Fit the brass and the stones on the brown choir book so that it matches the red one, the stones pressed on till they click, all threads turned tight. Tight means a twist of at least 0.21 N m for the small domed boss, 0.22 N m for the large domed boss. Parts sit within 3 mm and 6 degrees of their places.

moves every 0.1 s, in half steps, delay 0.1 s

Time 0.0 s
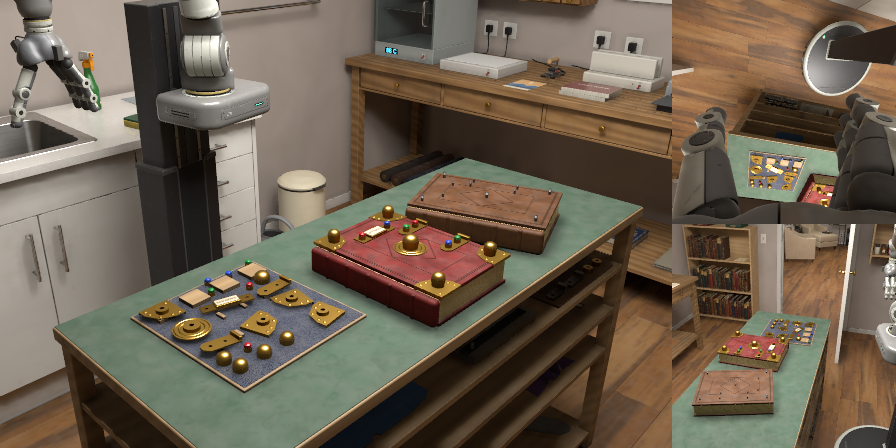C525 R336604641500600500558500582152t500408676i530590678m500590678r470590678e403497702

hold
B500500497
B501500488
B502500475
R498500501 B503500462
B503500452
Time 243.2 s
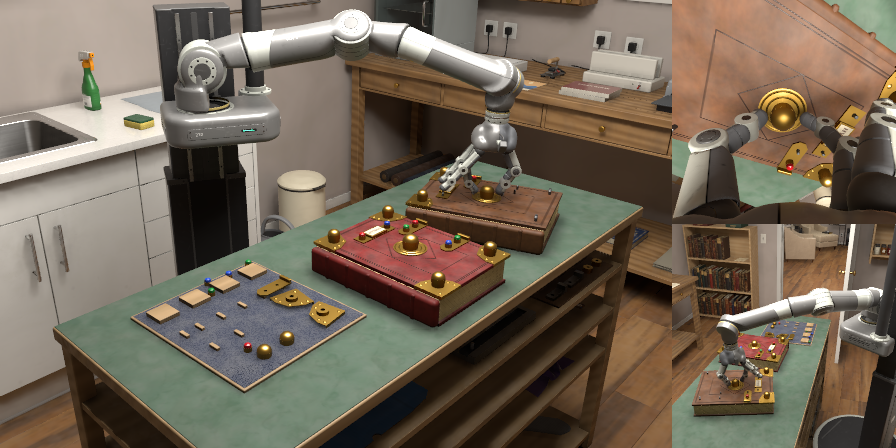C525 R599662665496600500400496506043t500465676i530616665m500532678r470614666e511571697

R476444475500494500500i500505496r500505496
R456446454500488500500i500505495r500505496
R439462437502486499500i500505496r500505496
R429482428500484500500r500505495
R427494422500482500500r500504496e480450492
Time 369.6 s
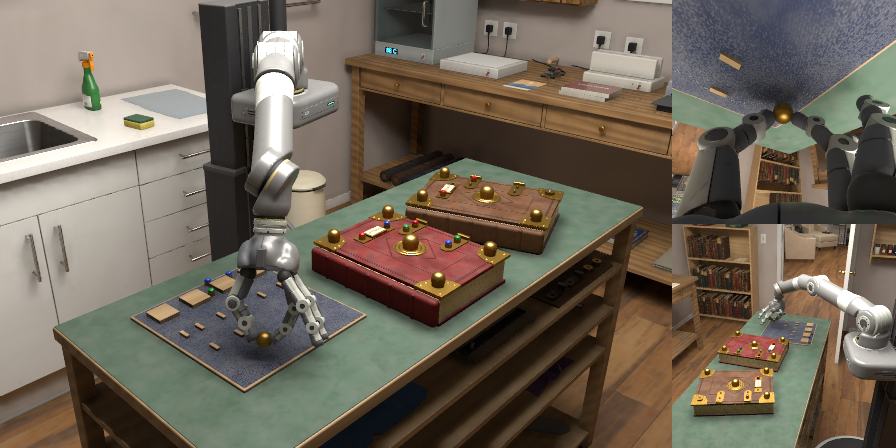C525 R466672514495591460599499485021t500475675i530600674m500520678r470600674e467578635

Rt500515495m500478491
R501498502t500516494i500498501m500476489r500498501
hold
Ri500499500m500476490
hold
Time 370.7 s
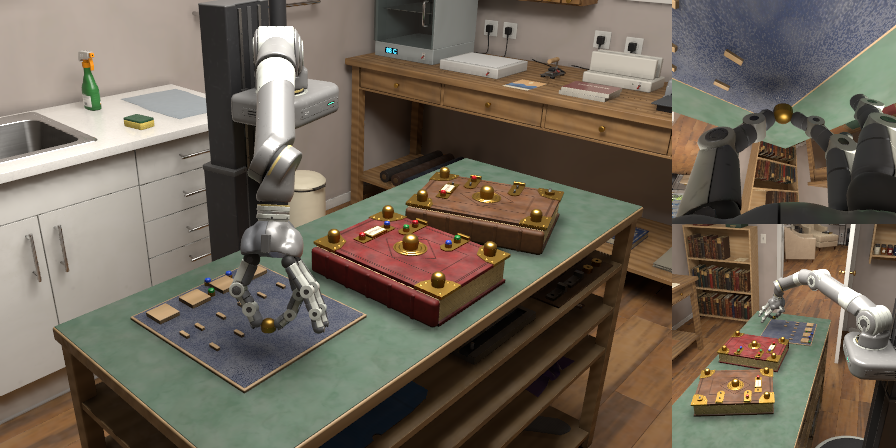C525 R470665517496591460599499489020t500476675i530595676m500519677r470595676e467570637

R569470562500482500500m500477491
R578478570501480502500
R580486573503480501500
R580492575502480499500t500514495m500478491
R580494573502478499500t500513495m500479491
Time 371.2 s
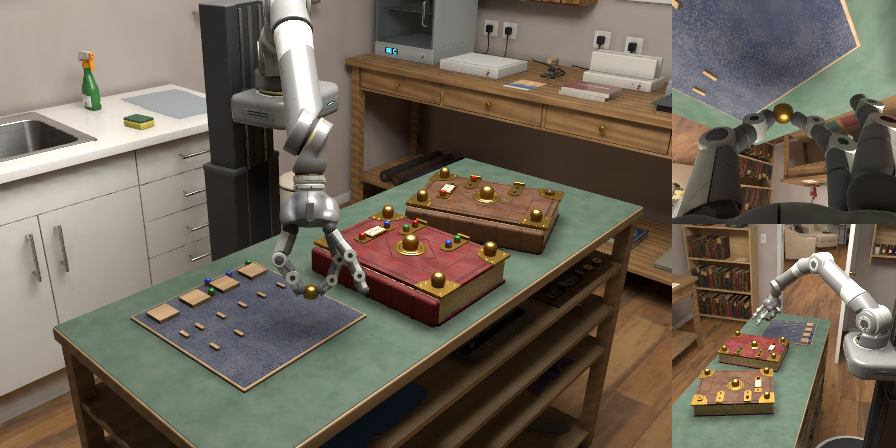C525 R490659535503591459600500506020t500476675i530595676m500519678r470595676e473546645

R580494573502478499500m500480492
R581494573502478499500t500512496m500481493
R581494573500480500500
R582494575500480500500
R580494575502478499500m500482493
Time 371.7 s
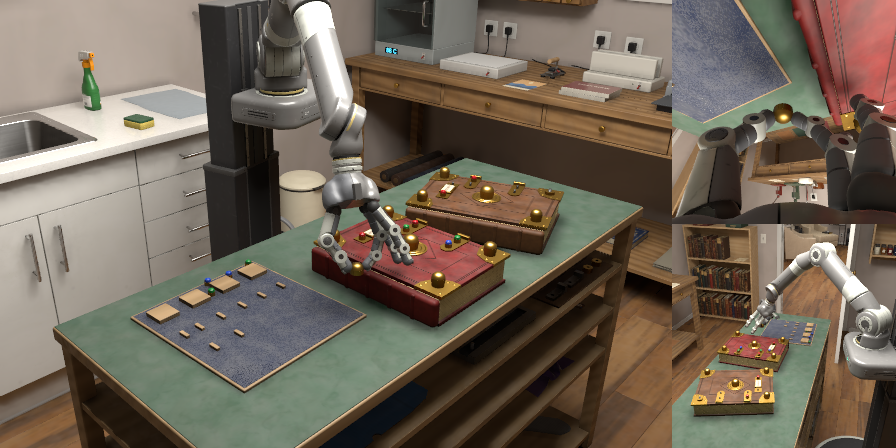C525 R512657555511591460597500526020t500476675i530595676m500519678r470595676e479533654

R580494573502478499500t500511496m500483493
R579494572502480499500
R581494573502480499500
R582494575500478500500
R580494573500478500500
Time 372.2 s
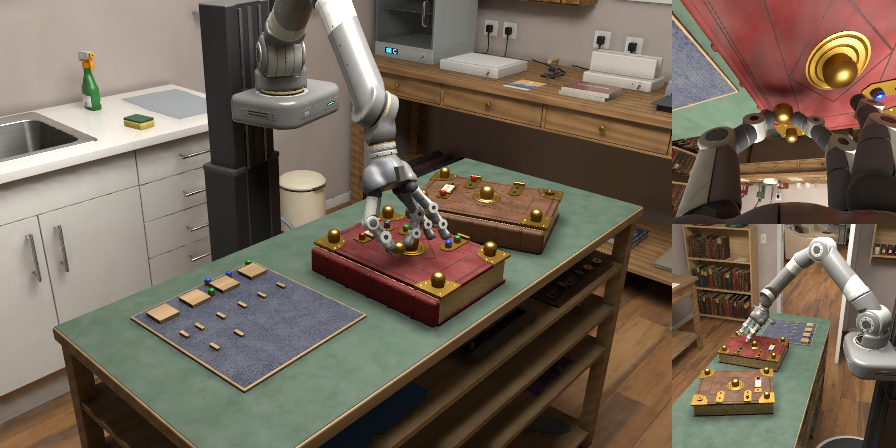C525 R535656575519591464589499545020t500476675i530595676m500519678r470595676e485525662

R580494573501478502500
R581494573500478500500
R581494573502480499500
R580494573502480499500e533492526
R581494573502478499500
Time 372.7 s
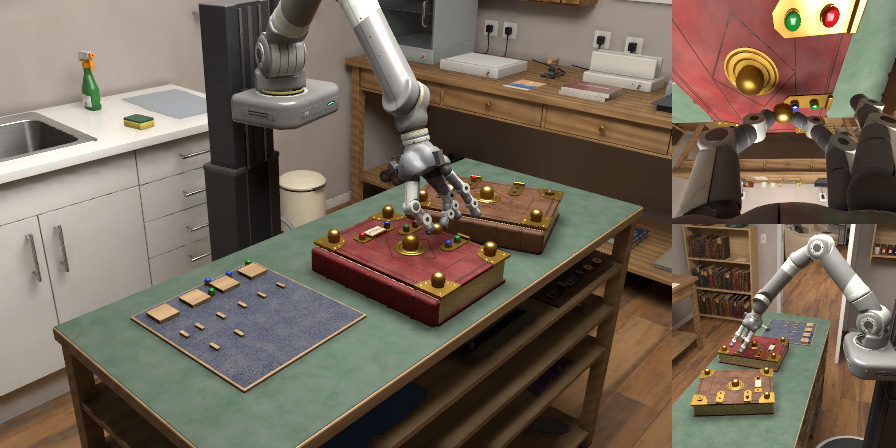C525 R557654595525591469578500562020t500476675i530595676m500519678r470595676e493521669

R581494573500478500500
R579494572500478500500
R580494573502478499500
R581494573502480499500
R581494573500480500500
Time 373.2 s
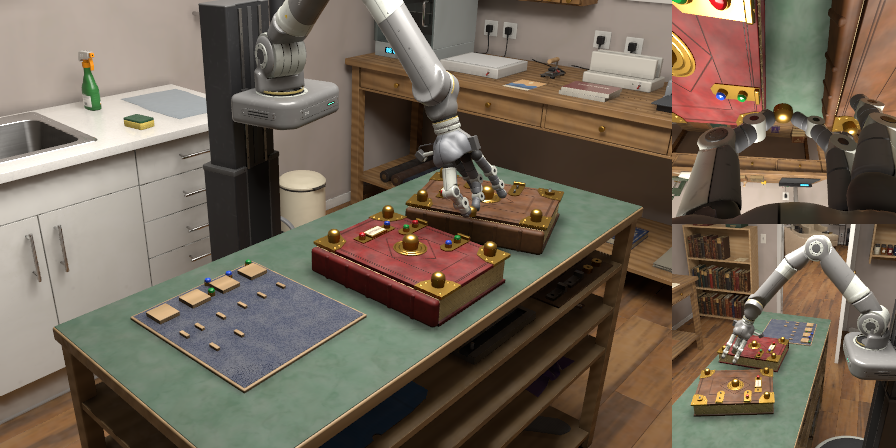C525 R580653616531592475564499577020t500476675i530595676m500519678r470595676e501520676

R582494575500478500500
R581494573500478500500
R579494572499478498500
R581494573499478498500
R581492573500480500500
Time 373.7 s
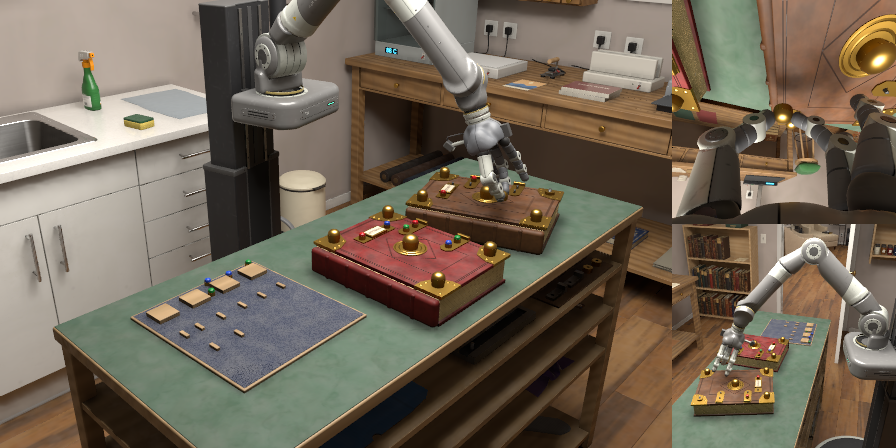C525 R602651636536591481547500589020t500476675i530595676m500519678r470595676e511522681

R581494573500480500500
R580494573502478499500
R580496573501478497500
R581498571499478498500
R579504572500480500500
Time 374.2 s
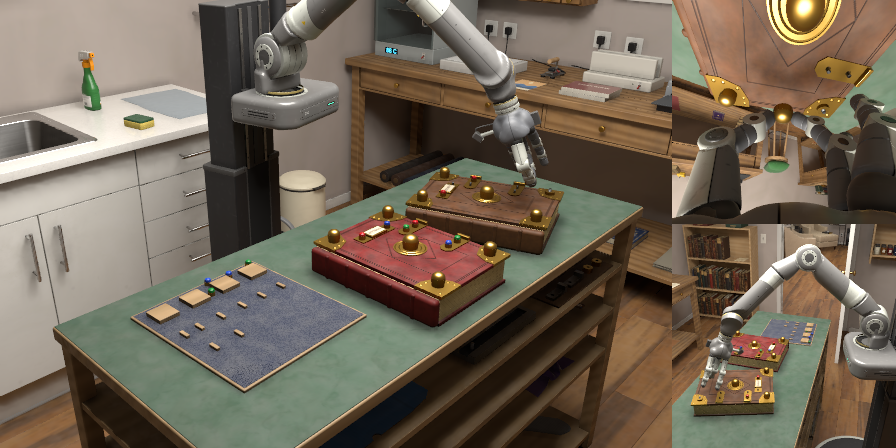C525 R625650656539591489528499596020t500476675i530595676m500519678r470595676e521527685

R575512567500482500500
R563522556499484498500
R541530536499488498500
R519532519501494497500
R506520506
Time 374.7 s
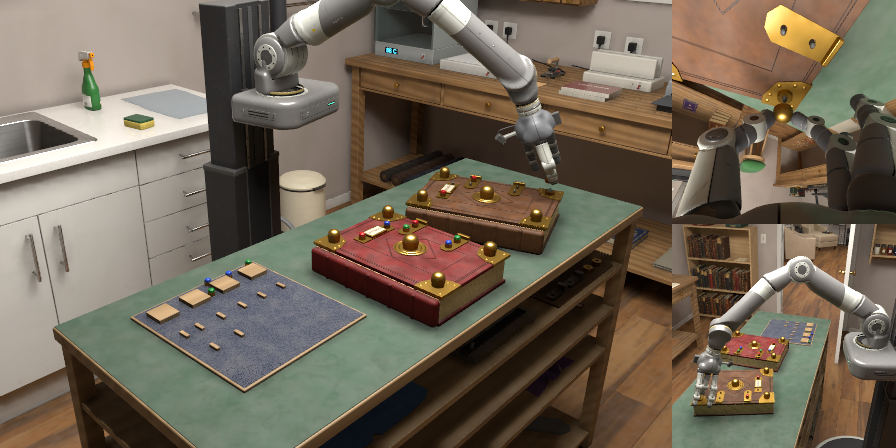C525 R641656671540592495514500599020t500476675i530595676m500519678r470595676e532537688

hold
R500498500500500500500
hold
hold
R499504498
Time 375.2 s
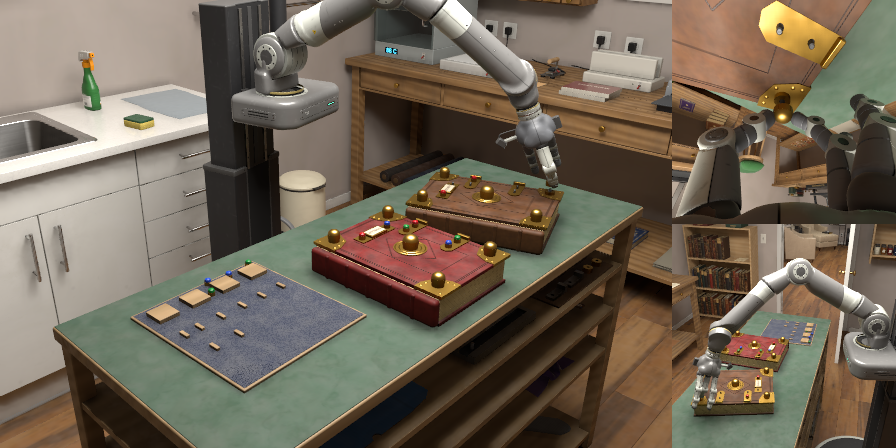C525 R642658671540591495513499599020t500476675i530595676m500519678r470595676e533539687

R497508499
R499510498
R499510498
R499510498
R500508500500502500500
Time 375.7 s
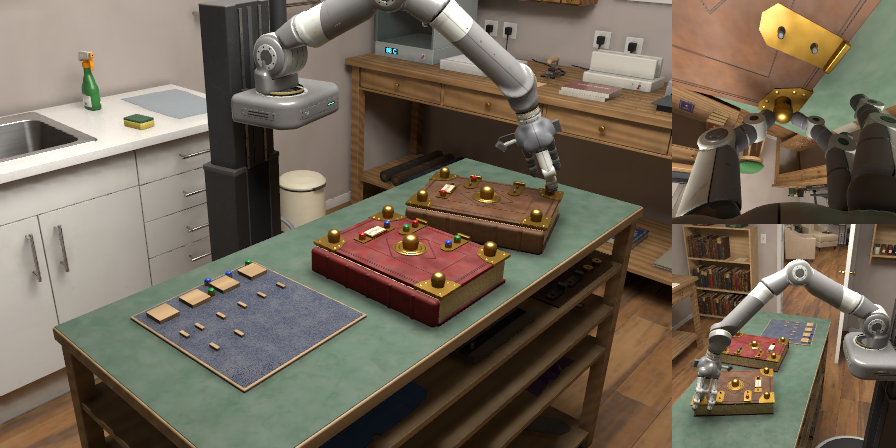C525 R642660671540591495513499599020t500476675i530595676m500519678r470595676e534540687

R501502502500516500500
R501502502500532500500t500512496m500481493
R501502502498538501500t500513496m500480492
R501502502498538501500
R501502502500538500500
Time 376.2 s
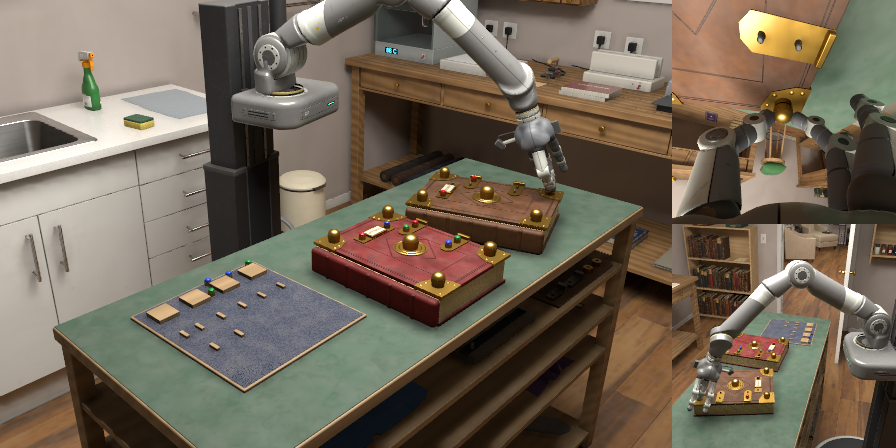C525 R642661671538591486535499594020t500476675i530595676m500519678r470595676e537539695

R501502502500540500500
R501502502499540503500t500512496m500481493
R501502502499538503500m500482493e527512563
R501502502498538501500t500511496
R501502502498540501500m500483493
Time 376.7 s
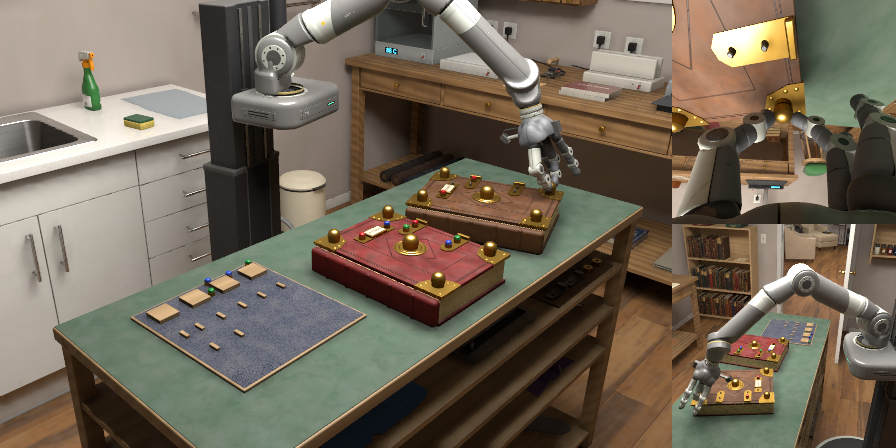C525 R642661671531591474567499574020t500476675i530595676m500519678r470595677e543539711

R503502501500540500500t500510496m500483494
R503502501500536500500
R500502500498520501500
R500502500498506501500t500512496m500481493
Rt500513495m500480492
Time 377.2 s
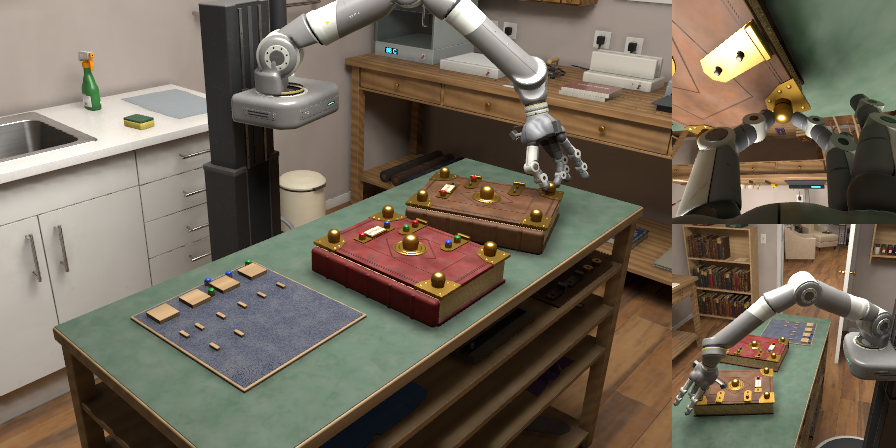C525 R642661671522591465585499552020t500476675i530595676m500519678r470595676e548544721

Rt500514495m500479492
Rt500510496m500484494
Rt500503499m500495498
Rt500499500m500501500
Rt500498500m500502500
Rt500497500m500503500
Rt500496500m500504500
Rt500496500
Rt500499500i500505497m500504500r500505497
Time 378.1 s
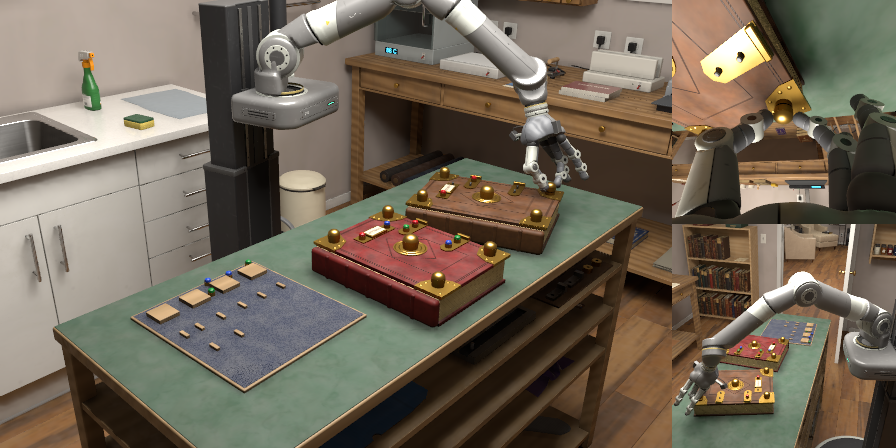C525 R642661671522591465585500552027t500473675i530595676m500523678r470595676e548544721

R500498500503498501500i500517491r500517491
R499500498506490504500t500500501i500520488r500520488
R499500496506480506500i500517490r500516490
R499500496509474507500t500499500i500513491r500514490
R499498498511472507500i500510493r500510492
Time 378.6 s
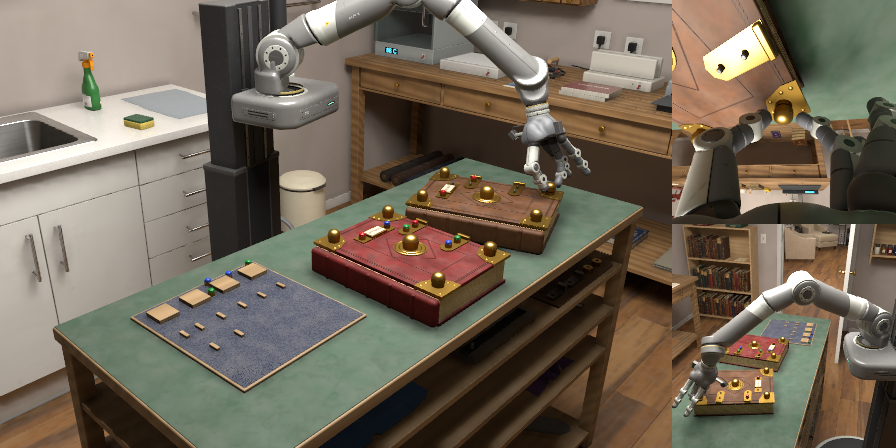C525 R642661671522593470581500559033t500471676i530614665m500527678r470613666e547544717

R501498496511474507500i500506495r500507494
R501498496509474507500i500503497
R499500498508474510500i500502498r500502498
R499502498508474510500i500504497
R501502497508474510500r500501499
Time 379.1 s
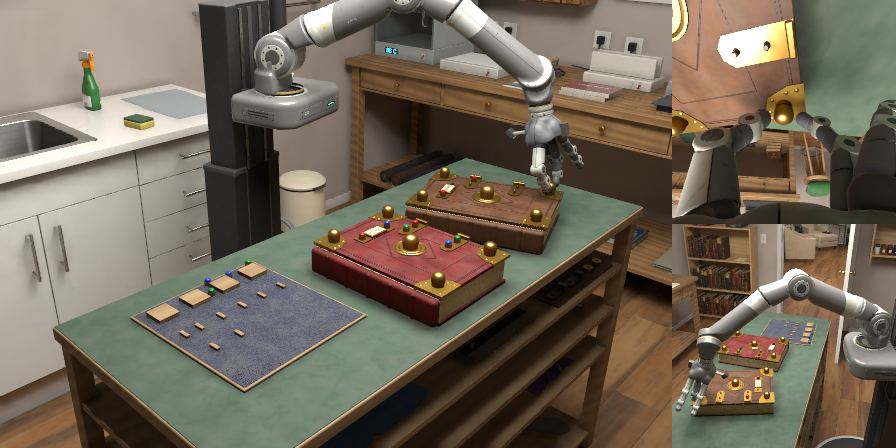C525 R642661671520597483563500578033t500470676i530621660m500527678r470624658e545545705

R501500497508474510500i500502498
R502500499506474511500i500501499
R501500497506474511500
R500500500506474511500
R501500497504476511500
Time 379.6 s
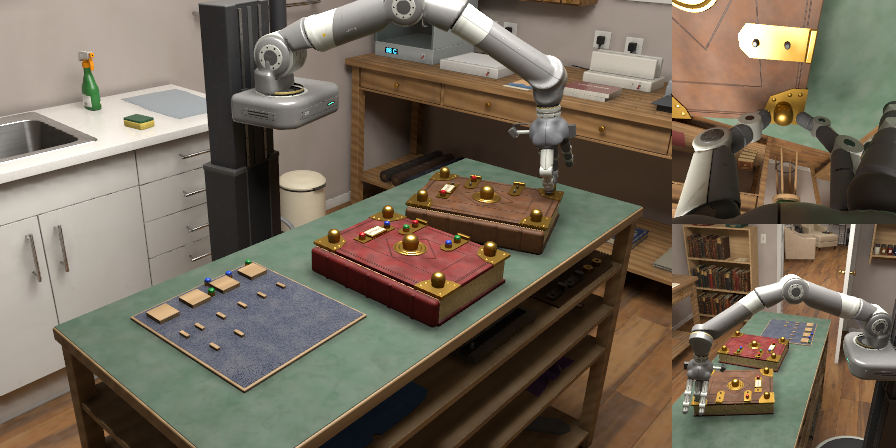C525 R642661671513599494541500591033t500470676i530625657m500527678r470624657e546552698

R502500499502476512500
R503502501502474512500
R502502499502474512500
R499500498504476511500
R500500500503486508500
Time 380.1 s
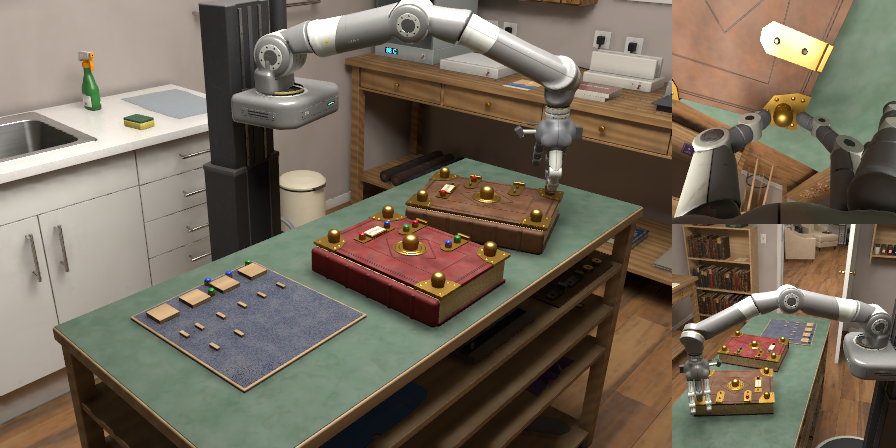C525 R642661670503600499517501598034t500470676i530625657m500527678r470624657e550563697

hold
hold
hold
R499500498500500500500t500503500m500496500
Rt500504500m500495500
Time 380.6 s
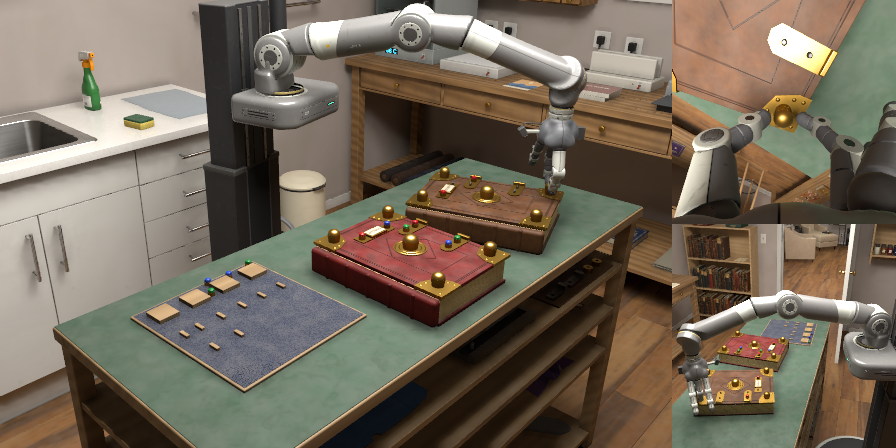C525 R642661670500600500511500599033t500470676i530625657m500527678r470624657e551567697

Rt500504500
Rt500501500m500499500
Rt500503499i500498502m500494498r500498502
Rt500508497i500493506m500486495r500494505
Rt500513496m500479492r500493506
Rt500512496i500492506r500492506
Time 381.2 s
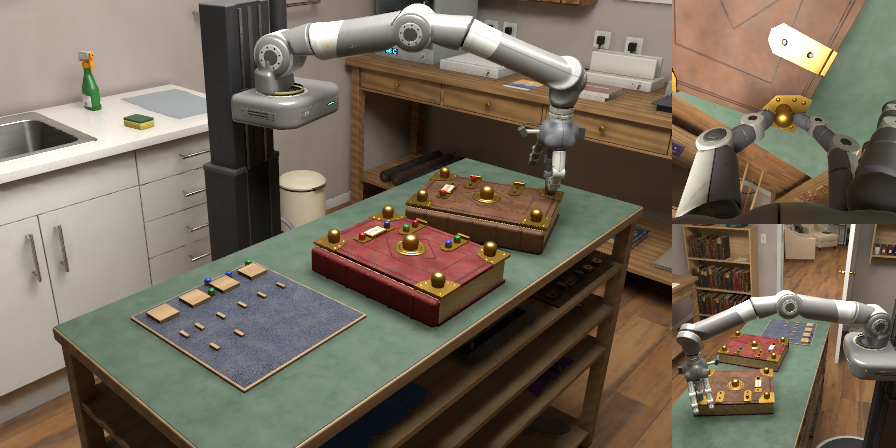C525 R642661670500600500511500599024t500475675i530623659m500522677r470622659e551567697

R500498500500502500500t500513496i500492506m500480492r500492506
R500498500500510500500i500492506r500492506
R500500500500524500500i500492505r500492505
R500500500500556500500i500492505r500492505
R502500499500586500500i500492505r500492505
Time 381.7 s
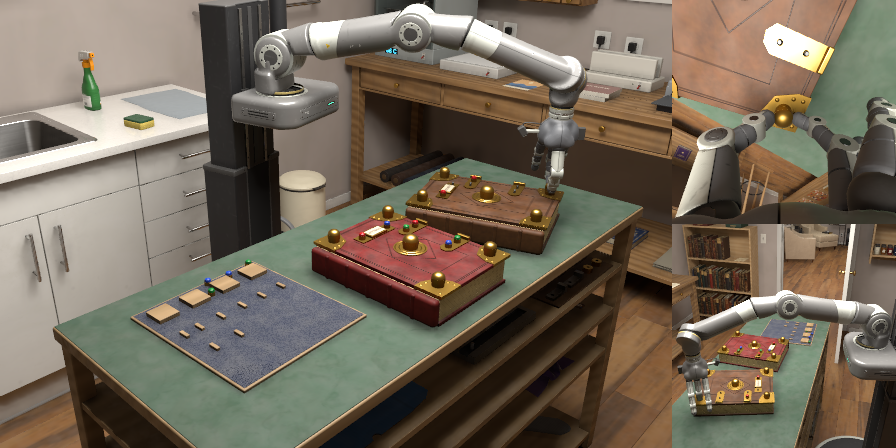C525 R642661670500600500520500598021t500476675i530610668m500521677r470610668e551567698

R502500499500600500500i500492505r500492505
R502500499500602500500i500492504r500492504
R501500497500602500500r500493503
R501500497500602500500
R501500497500604500500i500496502r500496502
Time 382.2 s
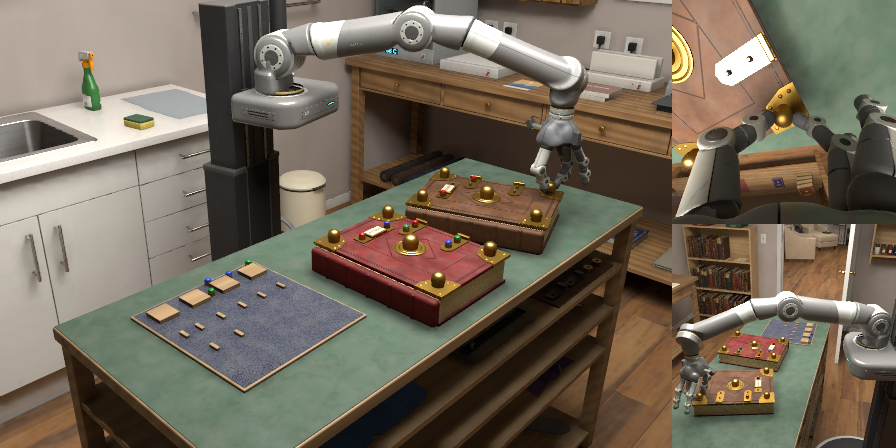C525 R643661670500600500590500544021t500476675i530598675m500521677r470598675e552568700

R501500497500602500500
R501500497500602500500
R501500497499602498500
R499500498499602498500
R499500498500604500500
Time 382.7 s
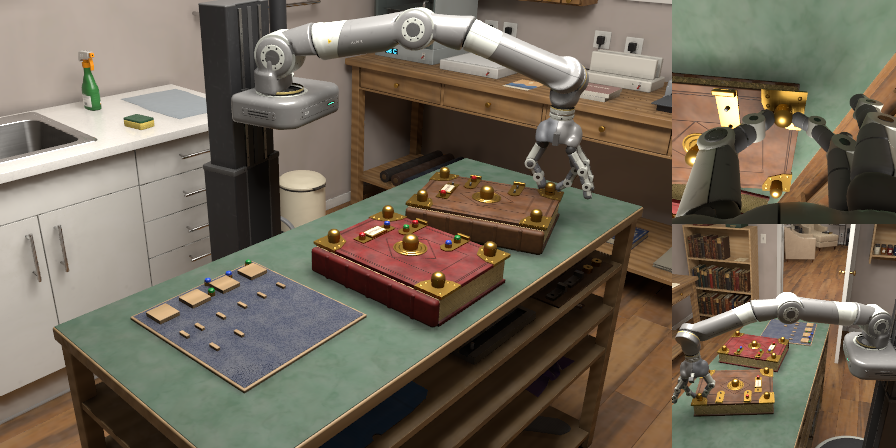C525 R643661670500600501587500450021t500476675i530595677m500520677r470594676e553568703

R501500497500604500500
R499500498500602500500
R499500498498602501500
R499500498498602501500
R499500498500602500500
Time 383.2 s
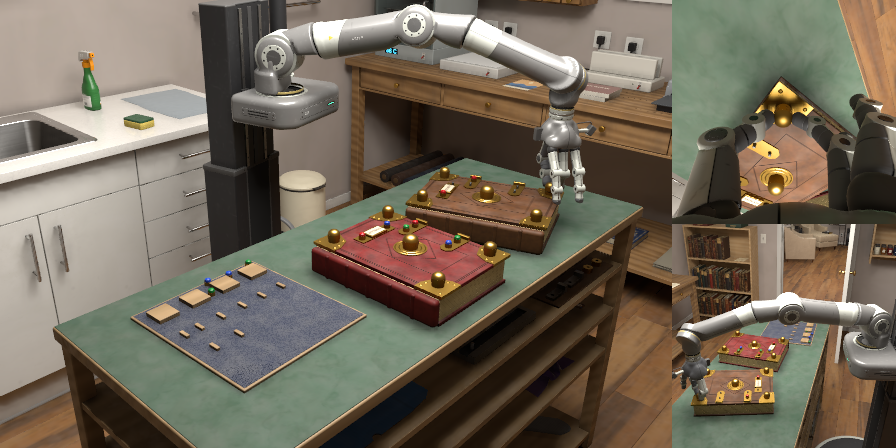C525 R642661670500600500506500400021t500475675i530594677m500520677r470594677e554568707

R499500498500602500500
R499500498500602500500
R499500498498602501500
R499500498498604501500
R500500500498604501500
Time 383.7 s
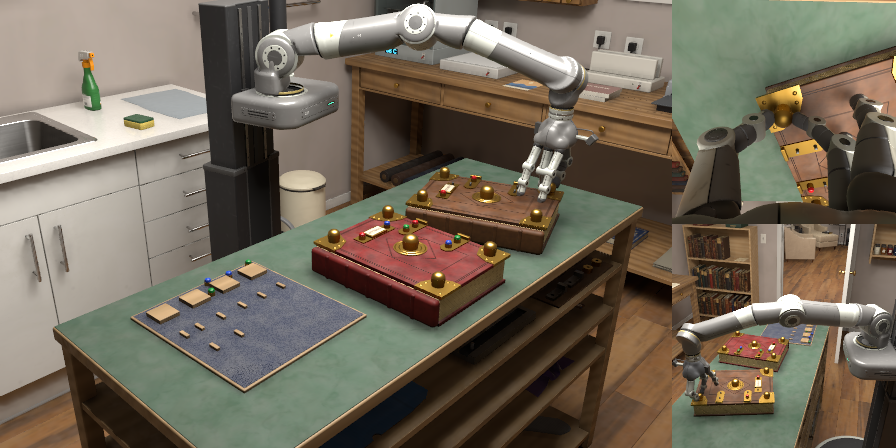C525 R642661670500600500421500439021t500476675i530594677m500520677r470594677e555569710

R500500500500602500500
R499500498500594500500
R499500498498560501500
hold
R499500498500502500500t500512496m500481493
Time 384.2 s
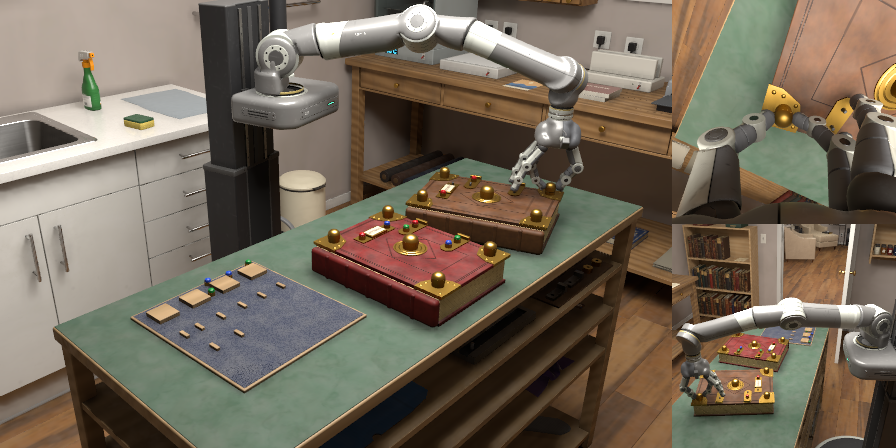C525 R642661670500600500402500519021t500476675i530594677m500521677r470594677e556570713

hold
Rt500509497m500486495
Rt500503499m500495498
Rt500499500m500501500
Rt500498500m500502500
Rt500497500m500502500
Rt500496500m500503500
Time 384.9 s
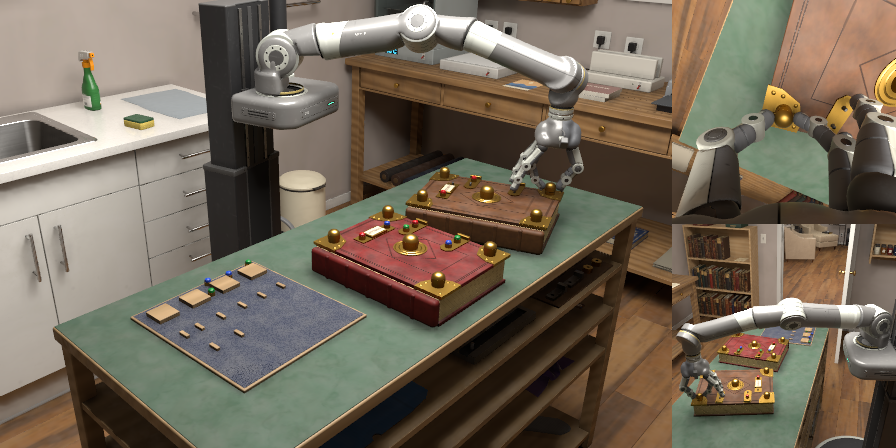C525 R642661670500600500402500520025t500474675i530594677m500523678r470594677e556570713

hold
Ri500510495m500503500r500510495
Ri500517491m500503500r500517491
Rt500499500i500521487r500517490
R500500500500492500500i500519487r500516489
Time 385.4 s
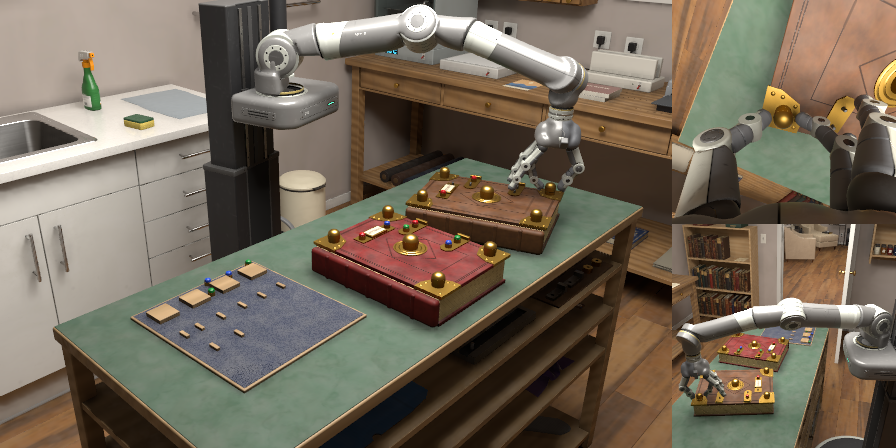C525 R642662670500600500402500520033t500471675i530603673m500527678r470603673e556570713

R500500500500456500500i500513490r500515489
R500498500500420500500i500508493
R500498500500402500500i500503497r500507495
R500500500500398500500i500505496
R498500501500398500500i500503497r500501499
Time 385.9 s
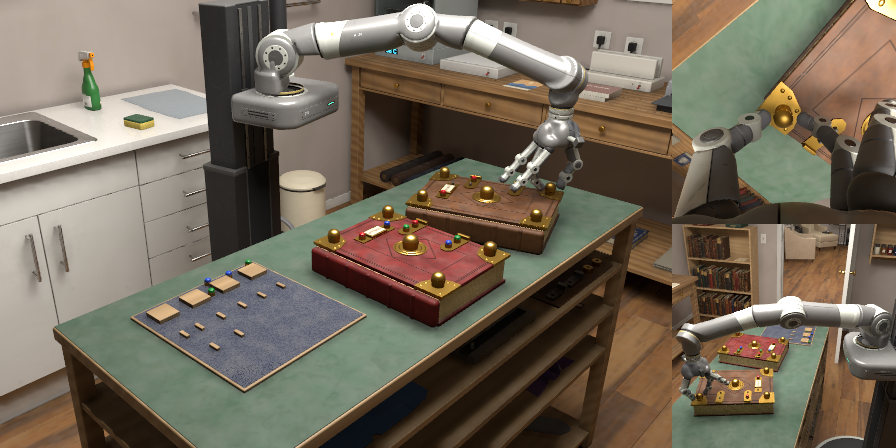C525 R642661670500600500405500469034t500470675i530620661m500528678r470624658e556569712

R498500501502400499500i500505496
R500498500502400499500i500502498r500502498
R500500500500400500500
R500500500500400500500
R498500501500398500500r500503497
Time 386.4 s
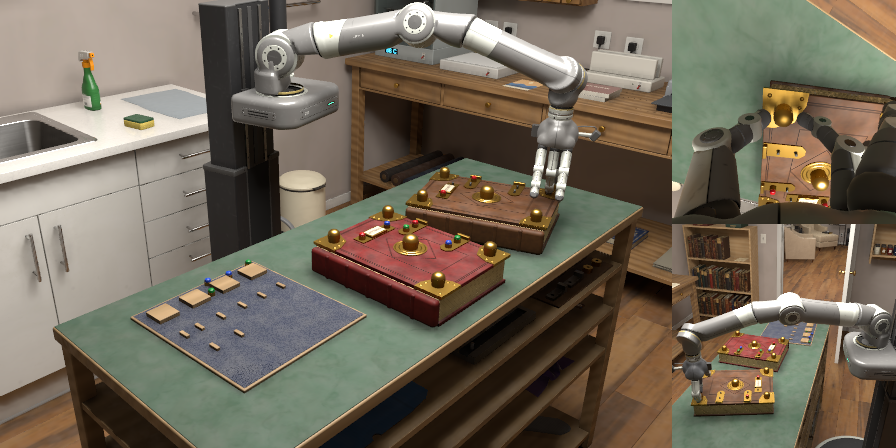C525 R642661670500600500472500404034t500470675i530624657m500528678r470623659e554567708

R500500500500398500500
R499500498500400500500
R500500500500400500500
R500498500500400500500
R500498500500400500500
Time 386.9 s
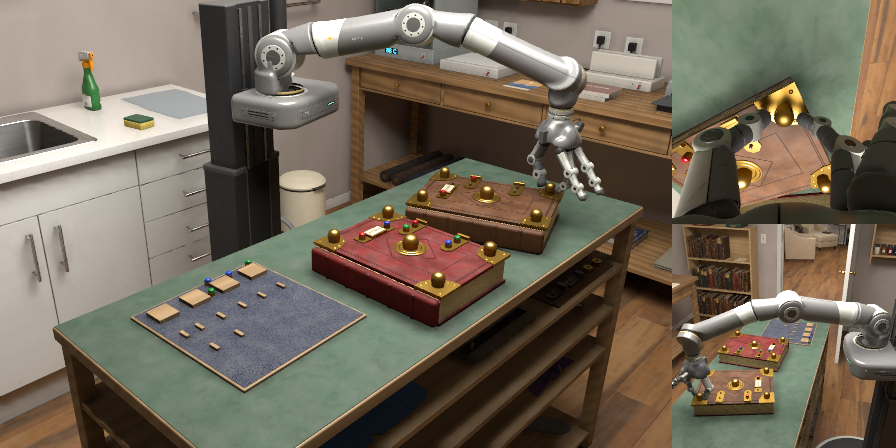C525 R642662670500600500563500423034t500470675i530625657m500528678r470622659e553566704

R500498500500400500500
R500500500500400500500
R500500500501398502500
R500500500501398502500
R500500500500400500500
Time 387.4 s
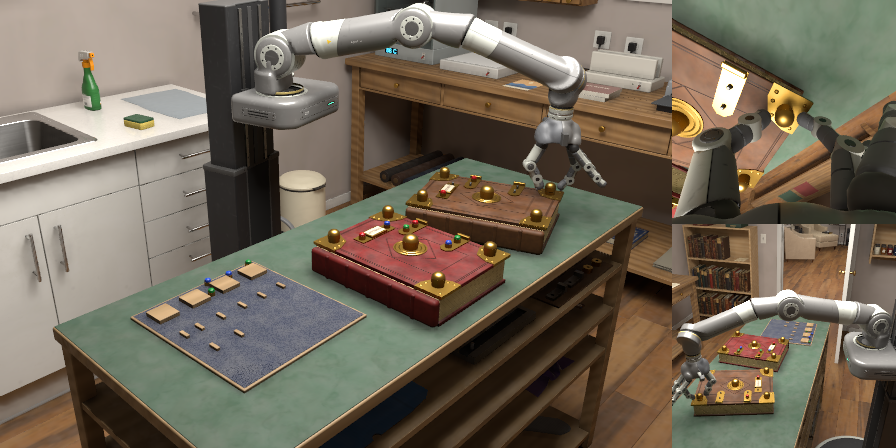C525 R642661670500600500600500508034t500470675i530625657m500528678r470622659e552567701

R498500501500400500500
R498500501500400500500
R500500500500400500500
R500500500500406500500
R500500500500442500500
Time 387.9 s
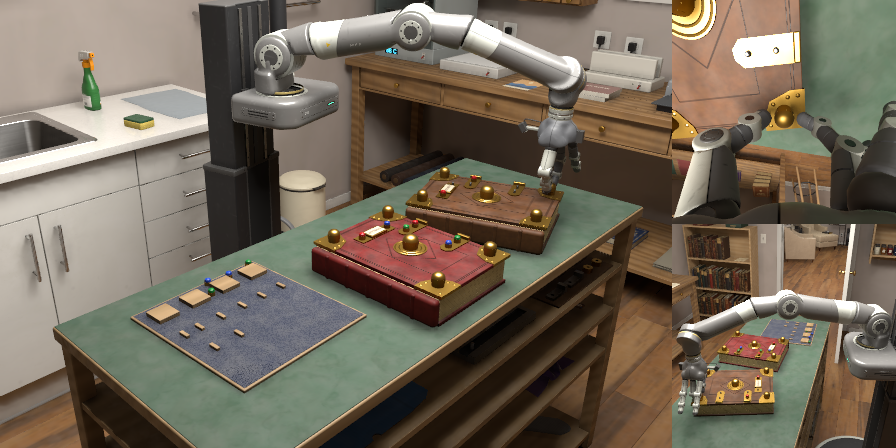C525 R642661670500600500550500587034t500470675i530625657m500528678r470622659e551566698

R500500500500480500500
hold
hold
Rt500503500m500496500r500502498
Rt500504500
Rm500496500
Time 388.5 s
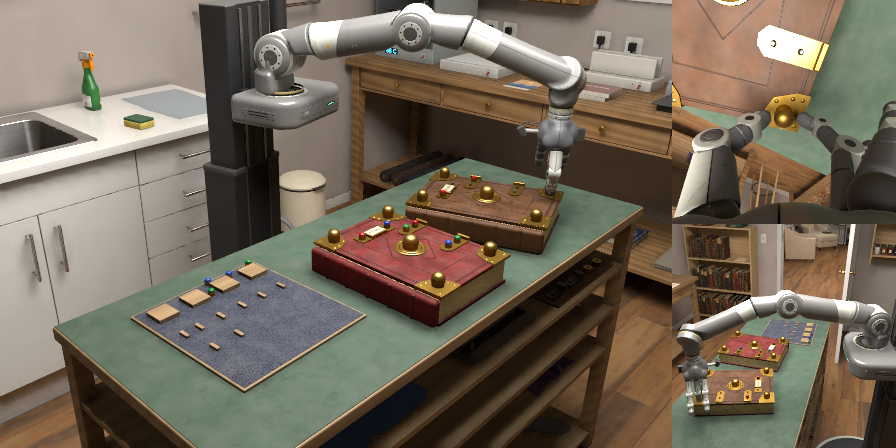C525 R642661670500600500525500597034t500470675i530625657m500527678r470622659e551567697

Rt500504500m500496500r500503497
Rt500502500i500499501m500495499r500503497
Ri500501500m500498500
Rt500503499i500498501m500494498r500503497
Rt500509497i500495505m500486495r500499500
R498500501500502500500t500513496i500491507m500479492r500496504
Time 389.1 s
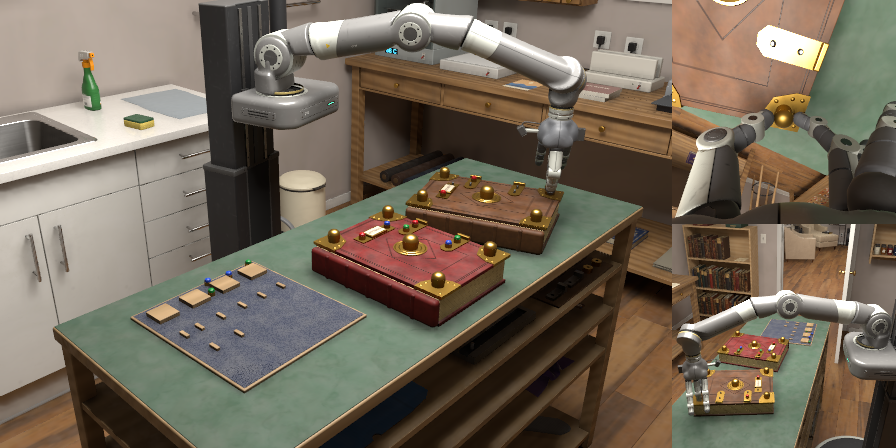C525 R642661670500600500526500597025t500474675i530625657m500523678r470620661e551567697

R500500500500510500500i500492506r500494505
R499498498500524500500t500513496i500492506r500494504
R497498499500556500500i500492505m500480493r500494504
R497500499500588500500i500492505m500480492r500495504
R500500500500602500500i500492505r500493504
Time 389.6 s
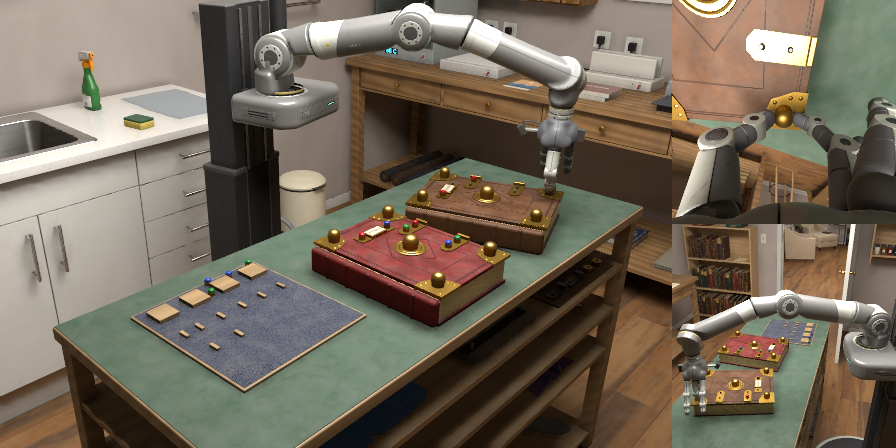C525 R642661670500600500547500588021t500476675i530611668m500521677r470611668e551566698

R498500501500604500500t500511496i500492505m500481493
R497500499500602500500t500510497i500492504m500483494
R497500499500602500500t500509497r500495503
R497500499500602500500i500496502m500484494r500494503
R497500499500602500500t500508498i500496502m500485495
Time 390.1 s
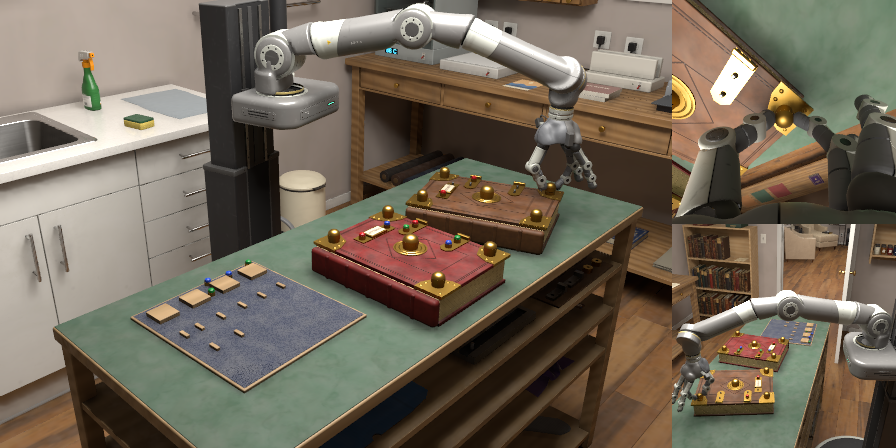C525 R642661670500600500599500511022t500477675i530599675m500522678r470603672e552566701

R497500499500604500500t500507498
R496500499500604500500m500486495r500497501
R496500499500602500500t500506498m500487496r500497501
R496500499500602500500t500505498m500488496r500497501
R496500499500602500500
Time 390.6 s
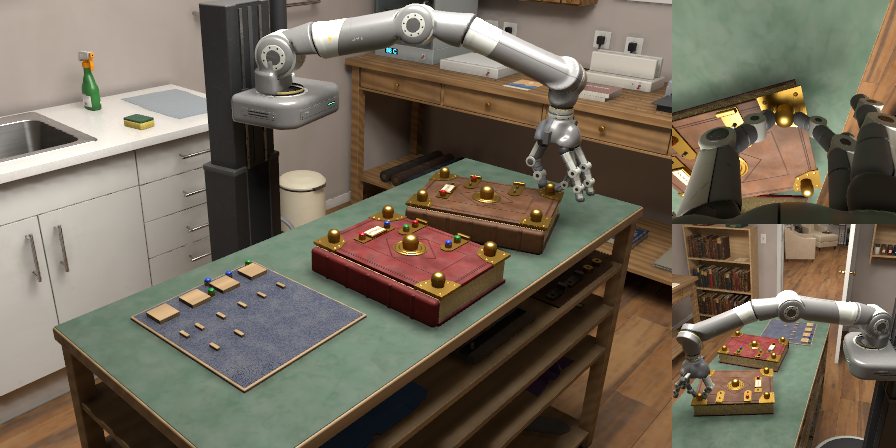C525 R642661670500600500564500423022t500477675i530595676m500522678r470596676e553566705

R496500499500602500500m500489496
R496502501501602502500t500505498
R496502501501604502500t500506498m500488496
R496502501500604500500t500508497m500486495
R497502503500602500500t500510497m500483494
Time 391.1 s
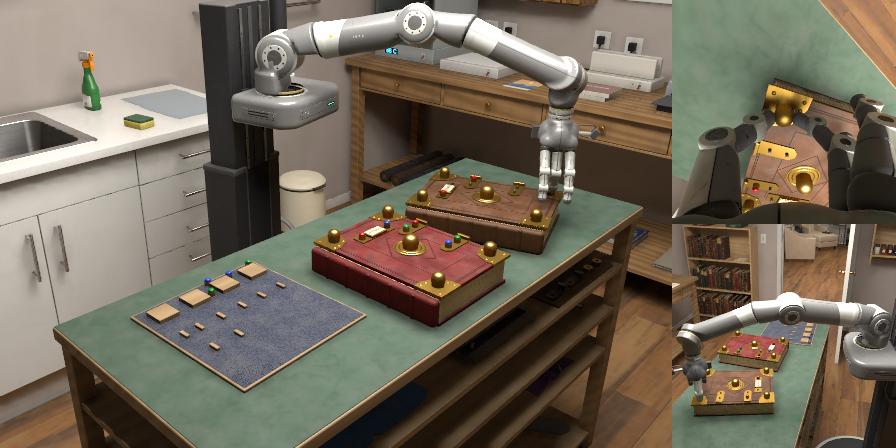C525 R642661670500600500472500404022t500476675i530595676m500522678r470595676e554567708

R497502503500602500500
R499502503500604500500
R499502503500602500500m500485495
R498502501500602500500
R498502501501602502500t500509497m500486495
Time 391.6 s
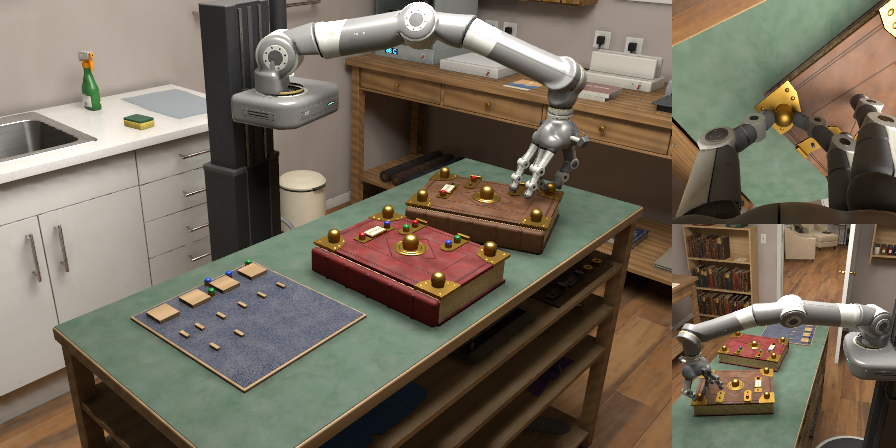C525 R642662670501600500405501470022t500476675i530595676m500521677r470595676e556568712

R498502501501596502500t500508497m500487495
R498502501500560500500m500488496
hold
Rt500510497m500487495
Rt500511497m500485495
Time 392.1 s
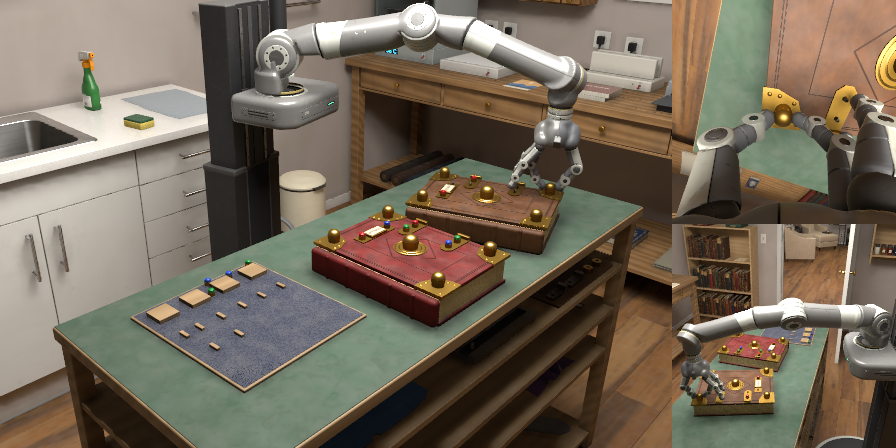C525 R642662670501600500406501535022t500475675i530595676m500521677r470595676e556569715

Rt500508497m500489496
Rt500503499m500496499
Rt500499500m500501500
Rt500498500m500502500
Rt500497500m500503500
Rt500496500m500504500
R500500500
hold
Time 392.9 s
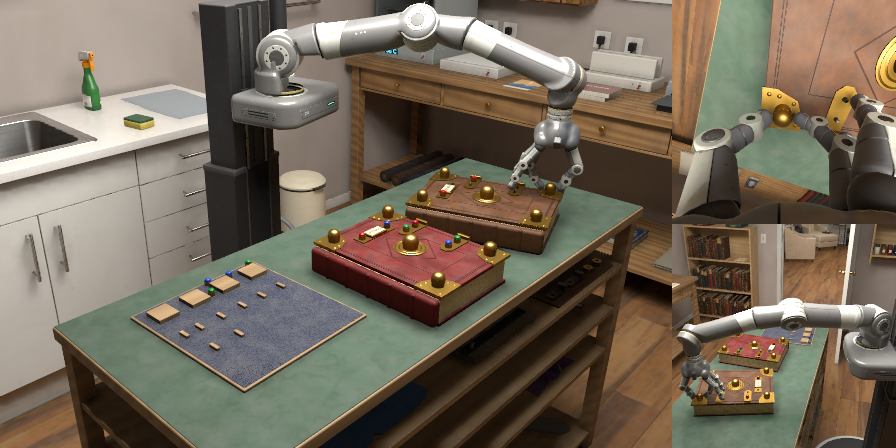C525 R642662671500600500406500535030t500471675i530595676m500525678r470595676e556570715

R500498500500494500500i500514492m500503500r500514492
R500498500500456500500i500522487r500520489
R500498500500416500500i500523485r500520488
R499498498500398500500i500515489r500517488
R499500498500396500500i500509493r500511491
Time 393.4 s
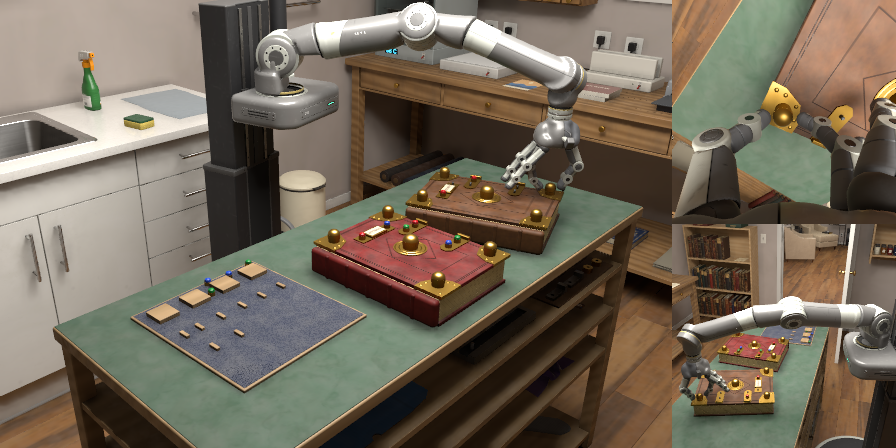C525 R642662671500600500400500492035t500470675i530617663m500528678r470614665e556569713

R499500498500396500500i500505495r500508494
R500498500500396500500i500503497
R500498500500396500500
R500500500500396500500
R500500500500396500500i500503497
